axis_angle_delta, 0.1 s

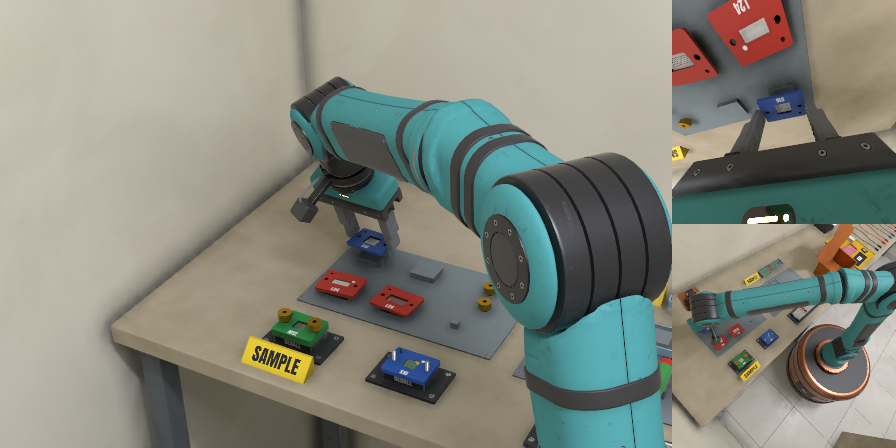R 840 18 47, 23 -28 -93, 77 64 0, 57. Camera -350 348 806, 83 -20 -51, -25 -97 -4

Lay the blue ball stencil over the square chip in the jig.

position: -3.2 0.4 2.4; rotation: -0.02 0.06 1.00 1.0; gripper: 4.5
